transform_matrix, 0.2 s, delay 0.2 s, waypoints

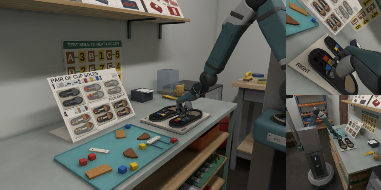R 3 -447 52, -9 -1 -100, -4 -100 1, 12, tips 16 28 124, 16 67 125, 6 44 63. Base. Camera 889 52 422, -73 -64 -25, -66 75 0
matrix: 0.996 -0.038 -0.086 0.003 -0.038 -0.999 -0.005 -0.447 -0.085 0.009 -0.996 0.052; gripper: 0.012; thumb: 0.016 0.028 0.124; index: 0.016 0.067 0.125; middle: 0.006 0.044 0.063
base: 0.000 0.000 0.000

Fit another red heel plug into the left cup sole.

matrix: 0.946 0.269 -0.181 0.077 0.256 -0.962 -0.091 -0.445 -0.198 0.039 -0.979 0.069; gripper: 0.015; thumb: 0.016 0.025 0.124; index: 0.015 0.069 0.125; middle: 0.006 0.044 0.070
